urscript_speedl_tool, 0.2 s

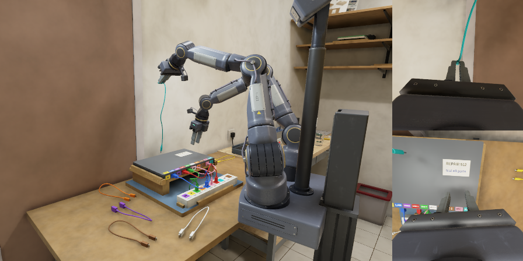R 3 337 1301, -21 97 15, 57 0 82, 36. L -166 17 1243, -53 58 61, -75 0 -66, 9. Base. Camera 543, 0 21 98, 100 -2 0

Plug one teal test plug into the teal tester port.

speedl(in_tool([0.000, 0.000, 0.000, 0.00, 0.00, 0.00]), a=5) # right
rq_move(173) # right
speedl(in_tool([0.000, 0.000, 0.000, 0.00, 0.00, 0.00]), a=5) # left
rq_move(255) # left
set_base([0.000, 0.000, 0.00])
